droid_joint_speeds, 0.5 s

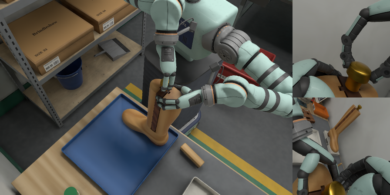R joints 130 15 -67 70 119 -86 65, 405 228 401, -1 0 -100, 65 76 -1, 25, tips 13 23 104, 18 61 105, 3 60 104. L joints -6 84 34 135 108 -43 89, 407 235 349, 16 -90 -40, -98 -17 0, 50, tips 13 -9 105, 18 -71 105, 4 -71 106. Torso joints 226. Camera 739 477 934, -39 -38 -84, -75 65 6

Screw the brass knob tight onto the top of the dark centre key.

[-0.10, 0.01, 0.11, 0.00, -0.01, 0.02, -0.26, 0.64, -0.006, -0.051, 0.018, 0.002, 0.038, 0.010, -0.001, 0.017, 0.006, 0.01, 0.02, -0.02, 0.00, -0.01, 0.01, 0.01, 0.56, 0.000, 0.000, 0.000, 0.000, 0.000, 0.000, 0.000, 0.000, 0.000, 0.000]
